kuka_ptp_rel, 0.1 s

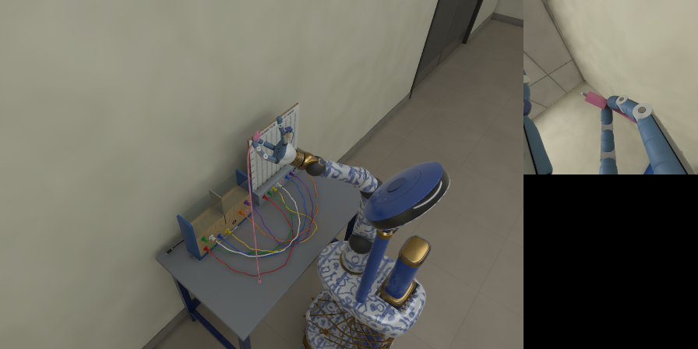R joints -101 -9 -41 66 -119 8 -73, 378 342 953, 57 61 56, 38 41 -83, 72, tips 0 -113 126, 8 -1 147, -11 -1 147. Torso joints 568. Base. Camera -264 1007 1768, 47 -50 -72, -75 -66 -3

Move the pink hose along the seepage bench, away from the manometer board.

GRIP(57.9)
